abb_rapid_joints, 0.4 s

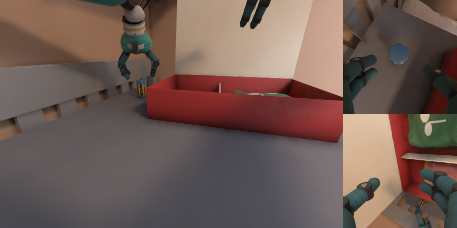R joints 118 60 -67 99 -109 83 79, 637 -118 1057, 60 5 -80, -78 23 -58, 61, tips 0 -40 145, 12 39 146, -12 38 146. L joints 105 52 -73 75 -118 74 -24, 724 200 898, 51 14 -85, 25 -97 0, 70, tips 0 44 145, 12 -43 146, -12 -43 146. Torso joints 401. Base. Head 8 22. Camera 190 13 965, 92 13 -37, 14 -99 0
T_ROB_R: MoveAbsJ [117.5,59.9,-66.6,98.7,-108.6,83.2,78.6], vmax, fine, tool0;
T_ROB_R: g_MoveTo 61.4;
T_ROB_R: Set_thumb [0.0,-39.9,145.5];
T_ROB_R: Set_index [11.5,38.8,146.4];
T_ROB_R: Set_middle [-11.5,38.5,146.4];
T_ROB_L: MoveAbsJ [104.9,51.8,-72.9,75.3,-118.1,74.0,-24.4], vmax, fine, tool0;
T_ROB_L: g_MoveTo 69.8;
T_ROB_L: Set_thumb [0.0,44.0,145.5];
T_ROB_L: Set_index [11.5,-43.0,146.4];
T_ROB_L: Set_middle [-11.5,-42.9,146.4];
Set_torso [400.6];
Set_base [0.0,0.0,0.0];
Set_head [7.9,22.0];

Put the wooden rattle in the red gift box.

T_ROB_R: g_MoveTo 62.0;
T_ROB_R: Set_thumb [0.0,-40.2,145.5];
T_ROB_R: Set_index [11.5,39.1,146.4];
T_ROB_R: Set_middle [-11.5,38.9,146.4];
T_ROB_L: MoveAbsJ [103.1,50.3,-73.2,71.8,-118.7,70.7,-26.1], vmax, fine, tool0;
T_ROB_L: g_MoveTo 64.3;
T_ROB_L: Set_thumb [0.0,40.8,145.5];
T_ROB_L: Set_index [11.5,-40.8,146.7];
T_ROB_L: Set_middle [-11.5,-40.2,146.4];
